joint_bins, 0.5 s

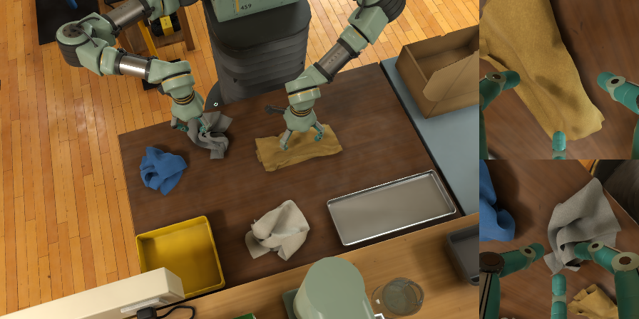R joints 113 61 -109 122 131 -102 -10, 402 -299 918, 0 1 -100, -18 98 1, 41, tips 0 -28 147, 25 14 146, -25 14 147. L joints 110 5 -124 88 134 -72 91, 500 -2 858, 0 0 -100, -100 -1 0, 99, tips 0 56 147, 50 -28 147, -51 -30 147. Torso joints 281. Base. Camera 1034 -253 1953, -42 5 -91, 27 96 -7

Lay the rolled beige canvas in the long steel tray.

131 132 128 134 128 127 131 73 128 128 128 128 128 128 128 128 128 131 128 128 134 126 130 133 178 128 128 128 128 128 128 128 128 128 128 157 135 128
